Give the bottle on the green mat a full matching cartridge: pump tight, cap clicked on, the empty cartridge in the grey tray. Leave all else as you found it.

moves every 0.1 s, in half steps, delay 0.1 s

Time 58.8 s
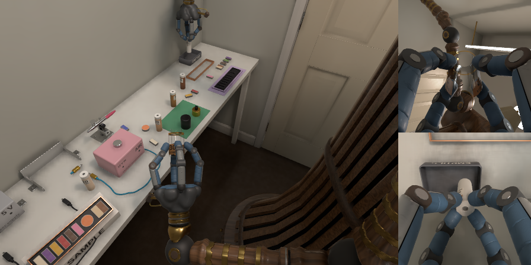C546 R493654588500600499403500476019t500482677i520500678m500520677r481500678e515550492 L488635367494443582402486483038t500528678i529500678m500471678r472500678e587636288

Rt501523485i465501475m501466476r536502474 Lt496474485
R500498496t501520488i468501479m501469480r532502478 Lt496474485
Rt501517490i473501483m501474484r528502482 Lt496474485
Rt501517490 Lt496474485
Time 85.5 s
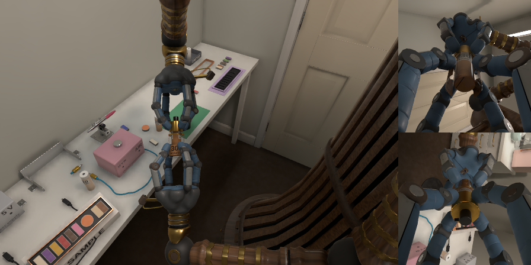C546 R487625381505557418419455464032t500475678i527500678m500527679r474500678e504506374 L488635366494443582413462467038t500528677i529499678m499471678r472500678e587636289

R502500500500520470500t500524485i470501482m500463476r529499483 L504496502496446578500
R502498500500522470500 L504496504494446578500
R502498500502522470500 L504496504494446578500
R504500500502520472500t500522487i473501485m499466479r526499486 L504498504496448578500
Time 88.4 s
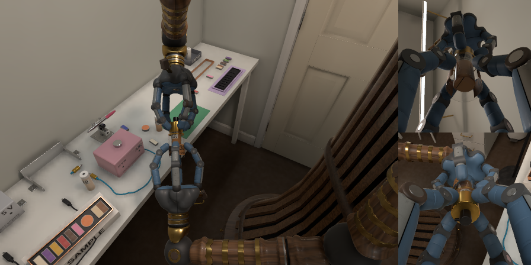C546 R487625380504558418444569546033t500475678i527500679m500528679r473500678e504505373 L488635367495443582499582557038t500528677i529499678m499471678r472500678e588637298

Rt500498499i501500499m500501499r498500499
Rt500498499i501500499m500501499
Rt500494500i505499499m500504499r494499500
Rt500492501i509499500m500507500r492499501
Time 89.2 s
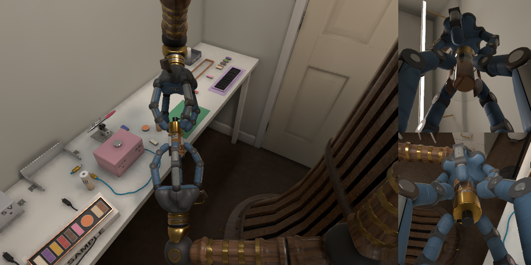C546 R487625380504557418444569546054t500464679i537500679m500538679r464500679e504505373 L488635367495443582499582557038t500528678i529500678m499471678r472500678e588637297

R502500502496462552500 L504496502505544440500
R502500502495456562500 L502496502503550428500e494498494
R502498502495456564500 L502498502504552426500
R504500502497456564500 L504498502506552424500
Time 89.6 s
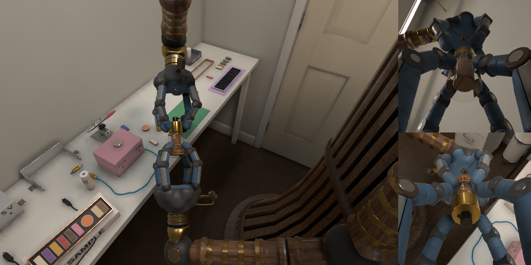C546 R487625380505557418412541524053t500464679i537500679m500537679r463500679e505507371 L488635367495443582553568550038t500528678i529500678m499471678r472500678e588637297

R504500502497456564500e508522481 L504498500506552424500
R502498502495456564500 L506498502506552426500
R502500502495454564500 L504498502506552426500
R502500502495454564500 L502498500506552424500
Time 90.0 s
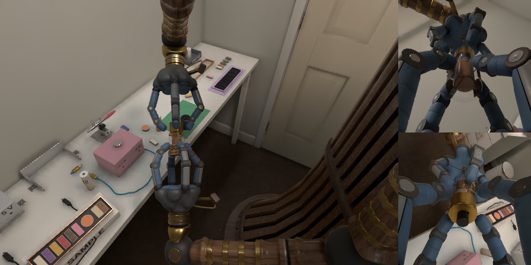C546 R487625381505557418401493490053t500464679i537500679m500537679r463500679e506511367 L488635367495443582596521520038t500528678i529500678m499471678r472500678e588637296

R502500502495456564500 L502496500506554424500
R502498502495456564500e507524485 L504496502506554426500
R504498500497456564500 L504496502506552426500
R504498500497456564500 L502496500506552426500e497498492
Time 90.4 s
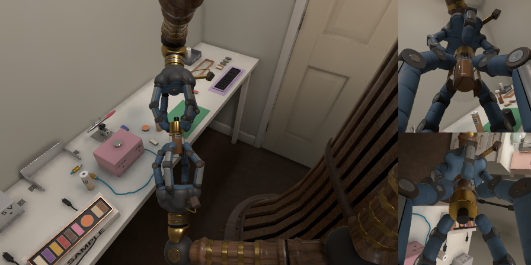C546 R487625381505557418421453462053t500464679i537500679m500537679r463500679e508516364 L488635367496443582594471484038t500528677i529500678m499471678r472500678e588637295

R502500502495456564500 L502496500506552426500
R502500502495456562500e509532485 L504498502504552426500
R502500502495456562500 L502498502504552426500
R502498500495456564500 L502496502506552424500
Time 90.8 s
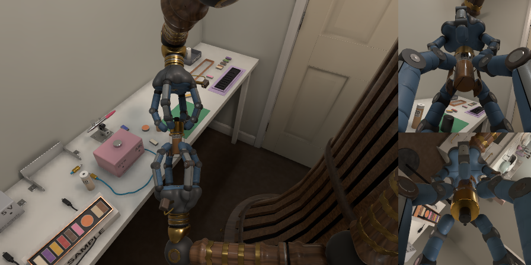C546 R487625381505557418476421443053t500464679i537500679m500537679r463500679e510521360 L488635366496443582542425450038t500528677i529500678m499471678r472500678e588637293

R502498502495456564500 L502496502506552424500
R504498502497456564500e513532483 L502498502506552426500
R502500502497456564500 L502498502506552426500
R502500500495454564500 L500498502504552424500
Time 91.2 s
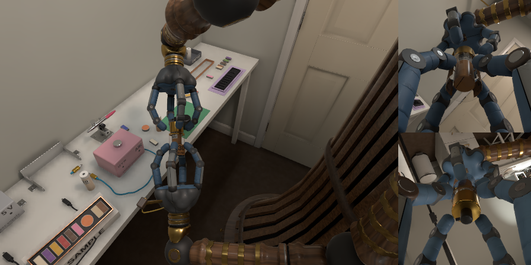C546 R487625381505558419536423447053t500464679i537500679m500537679r463500679e513527356 L488635366495442581473423443038t500528677i529500678m499471678r472500678e587637292

R502498500495454566500e507524492 L502498502504554424500e495500490
R502498502495454566500e502510498 L502496502506554424500
R504498502495454566500e498504504 L502498502506554422500
R504498502495456564500e498498502 L502498502504552424500
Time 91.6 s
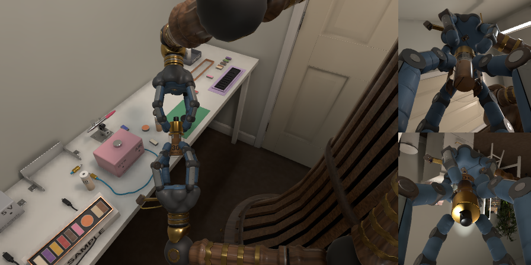C546 R487625380505558419584453472053t500464679i537500679m500537679r463500679e515532354 L488635366495442581416459465038t500528677i529500678m499471678r472500678e587636290

R502498502497472542500 L502498502502532452500
L502496502501510484500
hold
L504498502
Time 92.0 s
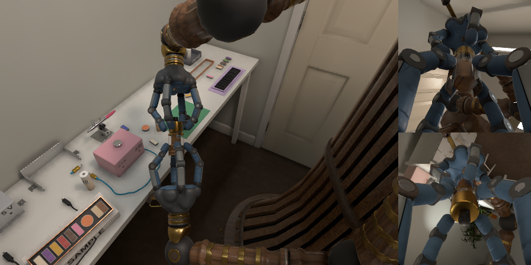C546 R487625380505558419596475488053t500464679i537500679m500537679r463500679e515532353 L488635366494443582402487484038t500528677i529500678m499471678r472500678e587636288

hold
hold
hold
R504500502
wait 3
Rt500505500i495500500m500495500r505500500
hold
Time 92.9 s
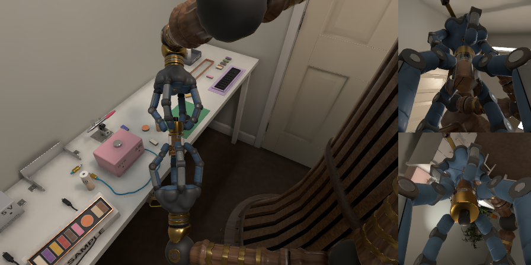C546 R487625381505558419596475488053t500464679i537500679m500537679r463500679e515532354 L488635366494443582402486483038t500528677i529500678m499471678r472500678e587636288

Rt500505500i495500500m500495500r505500500
Rt500505500i494500500m500495500r505500500
Rt500504500i495500500m500495500r505500500
Rt500505500i494500500m500495500r505500500
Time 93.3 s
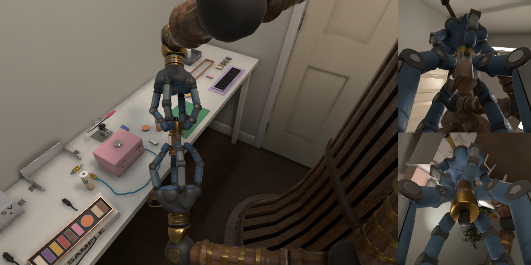C546 R487625381505558419596475488041t500470679i531500679m500531679r469500679e515532354 L488635366494443582402486483038t500528677i529500678m499471678r472500678e587636288

Rt500499500i494500500m500494500r506500500
Rt500503498i494500497m500494497r506500497
Rt500513494i482500490m500481490r519500490 L502496502
R502498502t500522489i470500482m500471482r530501482
R502498502500504494500t500524487i467500479m500467479r534501479e489484513 L502498502499490516500
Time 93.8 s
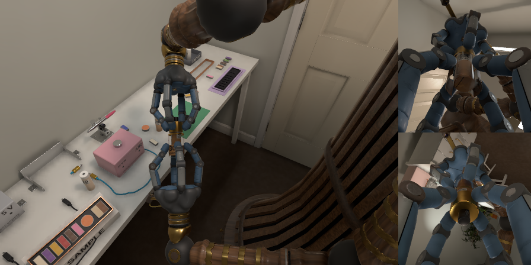C546 R487625381505558419596475488035t500473678i527500679m500527679r472499679e515532354 L488635366494443582402486483038t500528677i529500678m499471678r472500678e587636288

R504498502502514480500t500522487e476450528 L504498500496468548500
R504498504502522468500r532499479e467432544 L504498500495452570500
R502498504503524466500m498467480r532498480e473442538 L502498502496446578500
R502498504503524464500i467501479 L504498502496444580500
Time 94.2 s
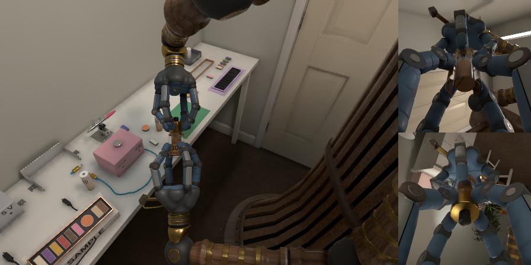C546 R487625380505558418590462478033t500474678i526499679m502527678r474501678e511523359 L488635366494443582417457464038t500528677i529500678m499471678r472500678e587636289

R502498502503524464500 L504498500494444578500
R504498500503524466500 L504498500494446578500
R504498502503524466500 L504498500496446580500
R502500504503524464500 L504498502496446580500
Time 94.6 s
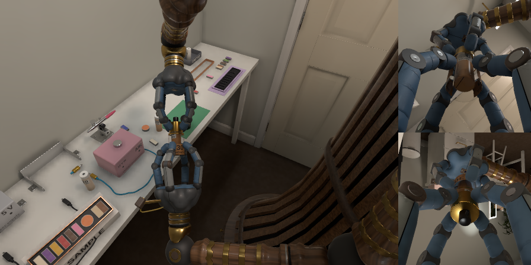C546 R487625380505558418571441462033t500474678i526499679m502527678r474501678e509517362 L488635366494443582477421443038t500528677i529500678m499471678r472500678e588636292

R502498504503524466500 L504498502494448578500
R502498502502524468500i467502479m497467480r532497481 L504498502494448576500
R502498502502524468500 L504498502494448576500
R502498502503522466500 L504500502494448576500e494502504
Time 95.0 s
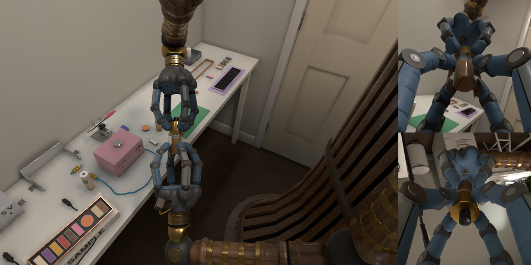C546 R487625380505558418548427451033t500474678i526499679m502527678r474501678e507514365 L488635367495442582540424449038t500528677i529500678m499471678r472500678e588636294

R502498502501522466500 L504500502494450576500
R502498502500524468500 L502500502494450574500
R502498502502524468500 L502498502494448576500
R504498502502522468500 L504500502494448576500
